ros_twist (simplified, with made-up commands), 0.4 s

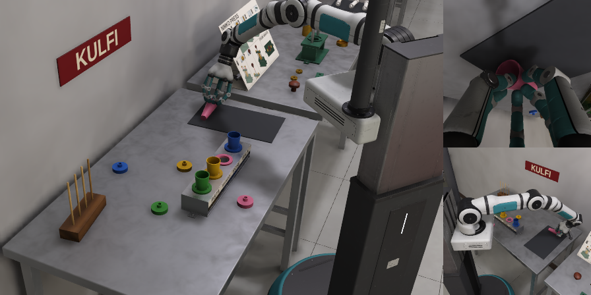R 679 270 49, -25 43 -87, -71 54 46, 13, tips 0 -16 147, 22 -6 147, 8 11 147, -9 12 147, -23 -7 147. Base. Camera -1091 1148 1123, 74 -39 -55, -44 -90 4

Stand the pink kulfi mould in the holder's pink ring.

twist: {linear: {x: -0.041, y: 0.010, z: 0.113}, angular: {x: -0.02, y: -0.04, z: 0.02}}
gripper: {position: 0.000}
thumb: {thumb_x: 0.000, thumb_y: 0.040, thumb_z: -0.027}
index: {index_x: -0.053, index_y: 0.018, index_z: -0.041}
middle: {middle_x: -0.030, middle_y: -0.043, middle_z: -0.036}
ring: {ring_x: 0.030, ring_y: -0.043, ring_z: -0.037}
little: {little_x: 0.054, little_y: 0.018, little_z: -0.039}
cmd_vel: {linear: {x: 0.000, y: 0.000}, angular: {z: 0.000}}
